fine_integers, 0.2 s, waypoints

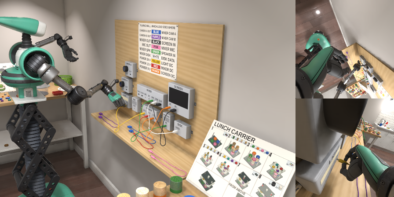R 568 -222 91, 41 -20 -89, -3 -98 20, 0, tips 19 35 106, 19 56 108, 6 46 62, -10 43 55, -22 42 51. L 406 253 408, 35 -91 -21, -10 -25 96, 20, tips 15 -29 124, 21 -64 125, 4 -65 125, -12 -65 122, -28 -67 109. Base. Camera -346 -2025 737, 51 82 -28, 85 -52 1
56820,-22220,9057,28698,257,6132,37,1887,3523,10598,1870,5554,10766,625,4566,6184,-1020,4349,5517,-2198,4240,5066,40613,25316,40783,17877,1674,3980,2003,1455,-2919,12399,2100,-6387,12488,410,-6456,12513,-1245,-6464,12171,-2773,-6738,10924,0,0,0

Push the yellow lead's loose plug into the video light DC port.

57024,-22237,9151,28686,258,6160,0,1980,4541,10091,2065,4557,10159,626,4569,6176,-1042,4361,5559,-2149,4237,5099,40615,25334,40777,17878,1678,3971,2027,1463,-2903,12402,2098,-6405,12493,412,-6462,12510,-1247,-6458,12174,-2764,-6723,10922,-2,4,-1
